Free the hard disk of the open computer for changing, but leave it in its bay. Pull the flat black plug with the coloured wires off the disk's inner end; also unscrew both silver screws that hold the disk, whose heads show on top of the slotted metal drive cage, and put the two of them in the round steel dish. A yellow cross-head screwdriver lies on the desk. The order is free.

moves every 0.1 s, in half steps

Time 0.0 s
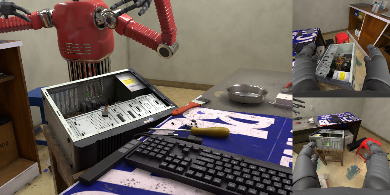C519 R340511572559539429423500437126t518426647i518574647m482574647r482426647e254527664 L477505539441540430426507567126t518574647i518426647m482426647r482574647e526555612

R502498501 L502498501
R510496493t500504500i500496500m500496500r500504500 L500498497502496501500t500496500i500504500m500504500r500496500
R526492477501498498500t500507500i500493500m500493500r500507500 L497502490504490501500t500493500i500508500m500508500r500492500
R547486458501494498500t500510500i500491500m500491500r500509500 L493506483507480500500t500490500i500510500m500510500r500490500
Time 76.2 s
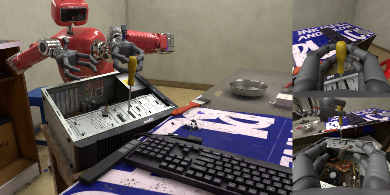C519 R438560504577531444438513423070t518457646i518543647m482543647r482457647e332567585 L486546464530528409405499468020t518517646i518482645m482483646r482517646e519545580

L509492501495552514500i502537479m501538477r502463479
L512496504492564519500i502537479m501538477r502463479
L509496501491558516500i502537479m501538477r502463479e515598530
L507496500491552513500i502537479m501538477r502463479e506566522
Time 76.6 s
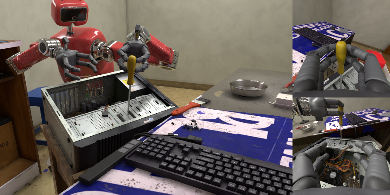C519 R438560504577531444438513423070t518457646i518543647m482543647r482457647e332567585 L486546464488525404401487509020t518517646i518482645m482483646r482517646e524566587

L509496501491548513500i502537479m501538478r502463479
L509496501492546514500i502537479m501538478r502463479e496538502
L507498500493544513500i502537479m501538477r502463479e488538486
L506498499493546513500i502537479m501538477r502463479e483528476
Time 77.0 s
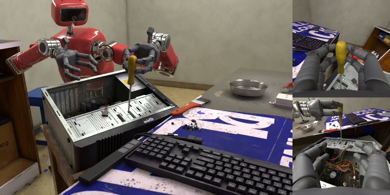C519 R438560504577531444438513423070t518457646i518543647m482543647r482457647e332567585 L487546464456518412411479540020t518517646i518482645m482483646r482517646e523575588

L503496500493538510500i502537479m501538477r502463479
Li502537479m501538477r502463479
L499500504499506502500i502537479m501538477r502463479
L498498503i502537479m501538477r502463479
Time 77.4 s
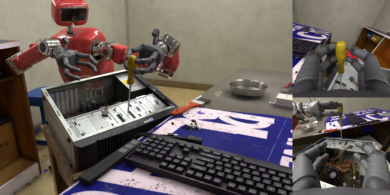C519 R438559504577531444438513423070t518457646i518543647m482543647r482457647e332567585 L487546464444514418418477552020t518517646i518482645m482483646r482517646e522576585

Li502537479m501538477r502463479
Li502537479m501538477r502463479
Li502537479m501538477r502463479
L502500504i502537479m501538477r502463479
L502502504i502537479m501538477r502463479
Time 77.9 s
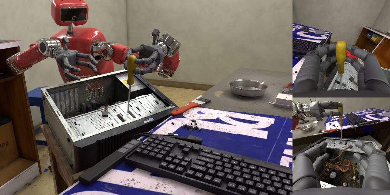C519 R438559504577531444438513423070t518457646i518543647m482543647r482457647e332567585 L487546464445514418418477552020t518517646i518482645m482483646r482517646e522576585

L502506504501498498500i502537479m501538477r502463479
L499506504502492497500i502537479m501538478r502463479
L498508503503482495500i502537479m501538478r502463479
L495504504504468491500i502537479m501538478r502463479
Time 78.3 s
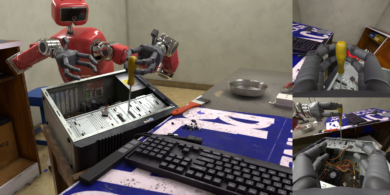C519 R438559504577531444438513423070t518457646i518543647m482543647r482457647e332567585 L487547465450515415414478546020t518517646i518482645m482483646r482517646e522578586

L495504504507458487500i502537479m501538478r502463479
L492504504507456487500i502537479m501538478r502463479e512474514
L493504503509452487500i502537479m501538478r502463479
L492504501509450487500i502537479m502538478r502463479
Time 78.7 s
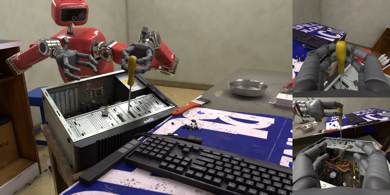C519 R438560504577531444438513423070t518457646i518543647m482543647r482457647e332567585 L487547465479522405403485518020t519517646i518482645m482484646r482517646e524572589

L492504501508446486500i502537479m502538478r502463479
L492506501508444486500i502537479m502538478r502463479
L493506500509440484500i502537479m502538478r502463479
L493504500509440484500i502537479m502538478r502463479
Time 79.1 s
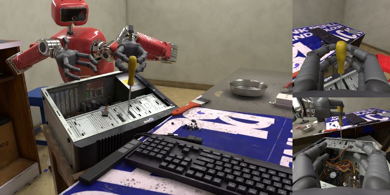C519 R438559504577531444438513423070t518457646i518543647m482543647r482457647e332567585 L486547465519527406402495479020t519517646i518482645m482484646r482517646e522554583

L494504501507454487500i502537479m502538478r502463479
L498504503503472492500i502537479m502538478r502463479
L500504503502486497500i502537479m502538478r502463479
Li502537479m502538478r502463479
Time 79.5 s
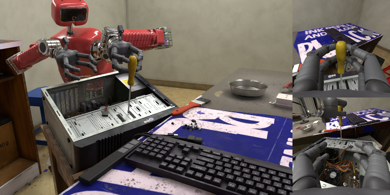C519 R438559504577531444438513423070t518457646i518543647m482543647r482457647e332567585 L486546465541527413410501457020t519517646i518482645m482484646r482517646e516538578

Li502537479m502538478r502463479
Li502537479m502538478r502463479
L502502501i502537479m502538478r502463479
L503496500i502537479m502538478r502463479
L506492499500508503500i502537479m502538478r502463479
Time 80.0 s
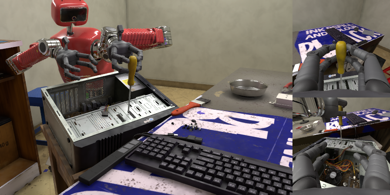C519 R438560504577531444438513423070t518457646i518543647m482543647r482457647e332567585 L486546465542528414410502457020t519517646i518482645m482484646r482517646e515537577

L509492501497532508500i502537479m502538478r502463479
L510492503494554515500i502537479m502538477r502463478
L510496503493562517500i502537479m502538477r502463478
L506496502491558516500i502537479m502538477r502463478
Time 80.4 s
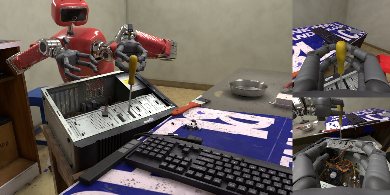C519 R438559504577531444438513423070t518457646i518543647m482543647r482457647e332567585 L487546464511528405401493487020t518517646i518482645m482483646r482517646e523558585

L506496502491554513500i502537479m502538477r502463478
L509496501491552513500i502537479m502538477r502463478
L510498500492552514500i502537479m502538477r502463478e495554507
L510498500492550514500i502537479m502538477r502463478e487546491
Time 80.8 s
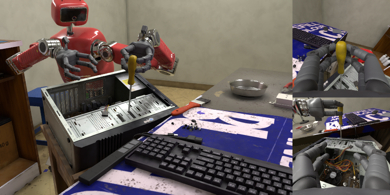C519 R438559504577531444438513423070t518457646i518543647m482543647r482457647e332567585 L487546464472522406404483524020t518517646i518482645m482483646r482517646e523574587

L504496501493542513500i502537479m502538477r502463478e482536480
L500496503495526507500i502537479m502538477r502463478
L498498503i502537479m502538477r502463478
Li502537479m502538477r502463478
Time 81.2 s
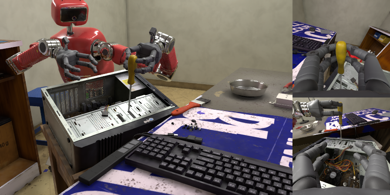C519 R438559504577531444438513423070t518457646i518543647m482543647r482457647e332567585 L487546464454517413412479543020t518517646i518482645m482483646r482517646e521579585

Li502537479m502538477r502463478
L502498501i502537479m502538477r502463478
Li502537479m502538477r502463478
L500498503i502537479m502538477r502463478
L498502503i502537479m502538477r502463478
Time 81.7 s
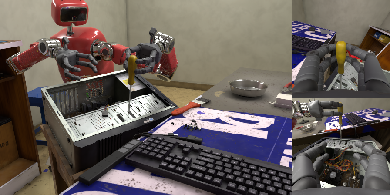C519 R438559504577531444438513423070t518457646i518543647m482543647r482457647e332567585 L487546464454517413412479543020t518517646i518482645m482483646r482517646e521579585

L498504503i502537479m502538477r502463478
L498504503501494498500i502537479m502538477r502463478
L499504504503484495500i502537479m502538477r502463478
L497504505506468492500i502537479m502538477r502463478e514480518
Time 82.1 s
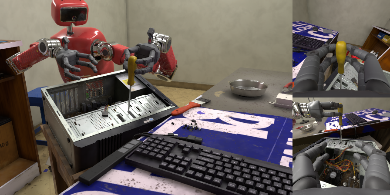C519 R438559504577531444438513423070t518457646i518543647m482543647r482457647e332567585 L487547465461519410409480536020t519517646i518482645m482484646r482517646e521580586

L493506503507454487500i502537479m502538477r502463478e519458518
L489504502509448484500i502537479m502538477r502463478
L489504502509444484500i502537479m502538478r502463479
R502498501 L492506501509440484500i502537479m502538477r502463478
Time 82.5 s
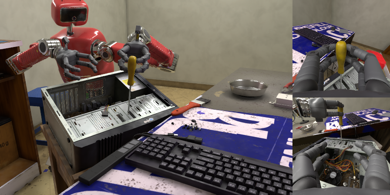C519 R438559504577531444438513423070t518457646i518543647m482543647r482457647e332567585 L486546465498525403401489500020t519517646i518482645m482484646r482517646e524569587

L492506501509440484500i502537479m502538477r502463478
L493504500509438484500i502537479m502538477r502463478
L496504499508448486500i502537479m502538477r502463478e454372457
L496502499505462489500i502537479m502538478r502463479
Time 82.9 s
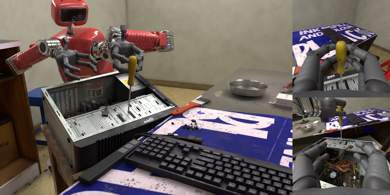C519 R438559504577531444438513423070t518457646i518543647m482543647r482457647e332567585 L486546465536528411407500462020t519517646i518482645m482484646r482517646e518543580

L500498500503480495500i502537479m502538478r502463479
L502494501i502537479m502538478r502463479
L504492501499514504500i502537479m502538477r502463478
L508492503495542511500i502537479m502538477r502463478
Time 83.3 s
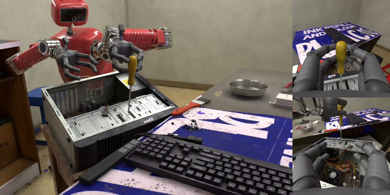C519 R438560504577531444438513423070t518457646i518543647m482543647r482457647e332567585 L486546464535529411407500464020t518517646i518482645m482484646r482517646e516539578

L512494504493560517500i502537479m502538477r502463478
L510494503491562516500i502537479m502538477r502463478
L506494502491556516500i502537479m502538477r502463478
L506496502492554514500i502537479m502538477r502463478
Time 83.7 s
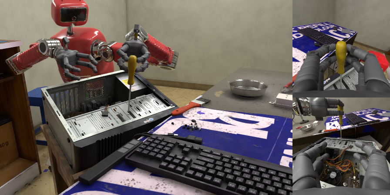C519 R438560504577531444438513423070t518457646i518543647m482543647r482457647e332567585 L487546464492525404401487504020t518517646i518482645m482484646r482517646e524566586

L510498500492554514500i502537479m502538477r502463478e496572509
L510496500491552513500i502537479m502538477r502463478e486562492
L508498499492550514500i502537479m502538477r502463478e478554479
L503496502493538510500i502537479m502538477r502463478
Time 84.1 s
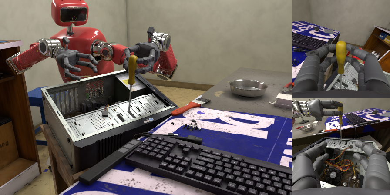C519 R438560504577531444438513423070t518457646i518543647m482543647r482457647e332567585 L488546464457518412410479539020t518517646i518482645m482483646r482517646e521579585

L500498503i502537479m502538477r502463478
Li502537479m502538477r502463478
L499498502i502537479m502538477r502463478
Li502537479m502538477r502463478
